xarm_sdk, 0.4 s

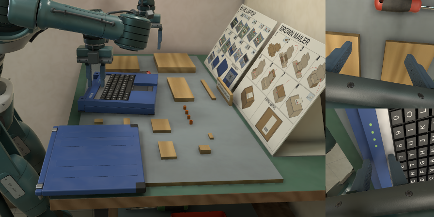R 289 32 58, 1 0 -100, 96 -28 1, 31. L 503 262 122, 0 0 -100, -96 28 0, 96. Base. Camera 151 -1304 506, 25 90 -37, 97 -25 3
right.set_servo_cartesian([288.5, 31.9, 57.6, 179.4, -0.2, 73.8])
right.set_gripper_position(238)
left.set_servo_cartesian([502.9, 262.3, 122.3, 179.7, -0.1, -106.2])
left.set_gripper_position(742)
base.move(0.0, 0.0, 0.0)

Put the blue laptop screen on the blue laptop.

right.set_servo_cartesian([290.1, 30.1, 78.8, 180.0, -0.1, 72.8])
right.set_gripper_position(539)
left.set_servo_cartesian([503.1, 262.5, 121.3, 179.7, -0.1, -106.2])
base.move(0.1, 0.1, 0.0)
